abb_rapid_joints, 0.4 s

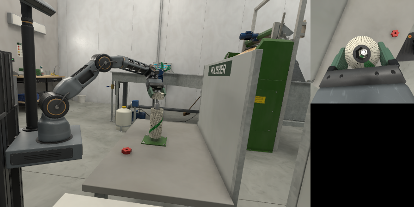R joints -15 40 60 -42 91 -74, 613 16 1059, 3 -69 -73, -100 -4 0, 77. Torso joints 439. Base. Camera 142 -941 1184, 43 89 -17, 90 -42 7
MoveAbsJ [-14.8,40.1,60.1,-42.2,91.1,-73.7], vmax, fine, tool0;
g_MoveTo 76.8;
Set_torso [439.0];
Set_base [0.0,0.0,0.0];

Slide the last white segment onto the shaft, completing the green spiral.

MoveAbsJ [-14.4,39.8,61.2,-42.0,90.9,-72.8], vmax, fine, tool0;
g_MoveTo 66.9;
